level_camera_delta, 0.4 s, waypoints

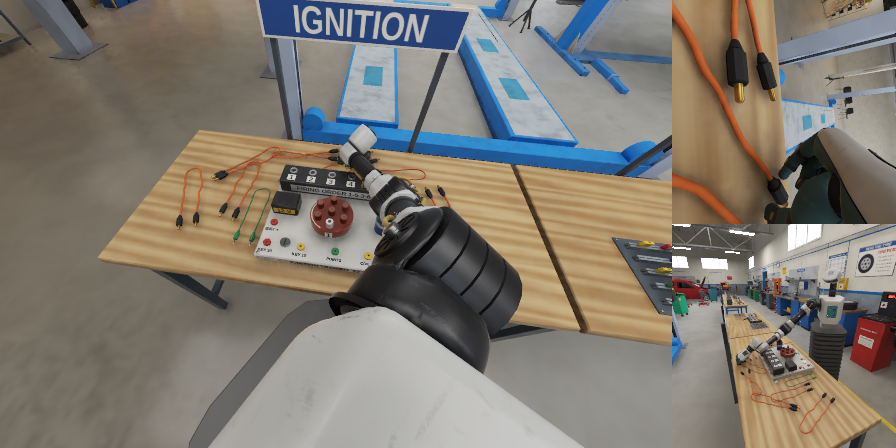R 140 622 775, 51 82 27, -47 0 88, 16, tips 15 25 125, 16 68 125, 6 43 75, -10 40 66, -22 39 59. Base. Head -52 55. Camera 640, 2 83 55, 100 -2 0

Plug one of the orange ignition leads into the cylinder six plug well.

R500506500499500499499t500500500i500500500m500500500r500501501l500500500 B500500500
